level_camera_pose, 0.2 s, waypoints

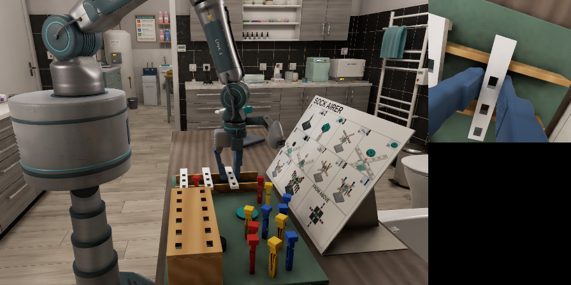R 59 378 826, 0 100 0, 99 0 10, 21. Base. Camera 413, 0 31 95, 100 1 0
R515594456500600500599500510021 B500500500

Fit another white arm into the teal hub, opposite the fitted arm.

R514594457500600500599500510000
